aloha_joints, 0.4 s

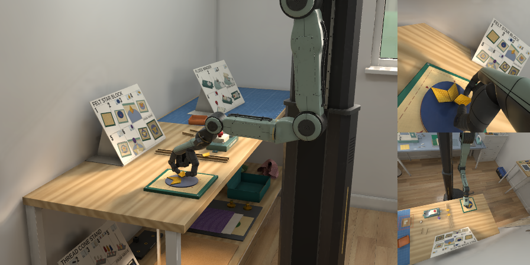R joints 76 -13 103 -5 -52 15, 191 -407 25, 7 -3 -100, 4 -100 3, 14, tips 23 32 129, 23 78 131, 8 53 81, -14 50 71. Torso joints 794. Base. Camera 1577 791 746, -75 -60 -29, -63 78 0
[1.326, -0.224, 1.805, -0.087, -0.905, 0.253, 0.12, 0.023, 0.032, 0.129, 0.023, 0.078, 0.131, 0.008, 0.053, 0.081, -0.014, 0.050, 0.071, 0.794, 0.000, 0.000, 0.000]

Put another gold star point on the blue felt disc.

[1.330, -0.222, 1.780, -0.078, -0.882, 0.240, 0.10, 0.023, 0.033, 0.128, 0.024, 0.075, 0.130, 0.008, 0.053, 0.081, -0.014, 0.050, 0.071, 0.794, 0.000, 0.000, 0.001]
